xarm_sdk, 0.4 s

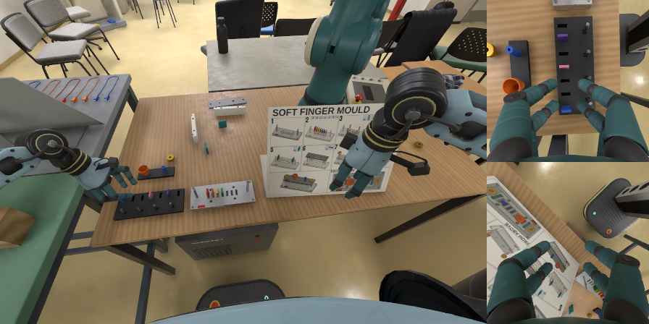R 329 -283 210, 0 0 -100, -72 69 0, 48, tips 19 -32 131, 19 32 131, -19 32 131, -19 -32 131. L 454 312 81, -2 -35 -94, -100 5 1, 28, tips 19 22 131, 19 -22 131, -19 -22 131, -19 22 131. Base. Camera 127 -10 590, 60 -8 -79, -13 -99 0
right.set_servo_cartesian([328.5, -283.2, 210.4, 179.8, 0.0, -133.8])
right.set_gripper_position(364)
right.move_thumb(18.6, -32.2, 131.3)
right.move_index(18.6, 31.8, 130.9)
right.move_middle(-18.6, 31.9, 130.9)
right.move_ring(-18.6, -31.8, 130.9)
left.set_servo_cartesian([454.3, 311.8, 81.3, 179.6, -20.4, -92.9])
left.set_gripper_position(213)
left.move_thumb(18.6, 21.9, 130.8)
left.move_index(18.6, -22.4, 130.9)
left.move_middle(-18.6, -21.5, 130.9)
left.move_ring(-18.6, 21.6, 130.8)
base.move(0.0, 0.0, 0.0)

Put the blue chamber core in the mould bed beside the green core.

right.set_servo_cartesian([328.4, -283.1, 210.5, 179.8, 0.0, -133.8])
right.set_gripper_position(367)
right.move_thumb(18.6, -31.7, 130.8)
right.move_index(18.6, 32.2, 131.0)
right.move_middle(-18.6, 32.2, 131.0)
right.move_ring(-18.6, -32.2, 131.0)
left.set_servo_cartesian([459.9, 334.1, 65.8, 180.0, -20.0, -90.1])
left.set_gripper_position(214)
left.move_thumb(18.6, 22.6, 131.2)
left.move_index(18.6, -22.7, 131.2)
left.move_ring(-18.6, 21.6, 130.9)
base.move(-0.2, -0.1, 0.0)
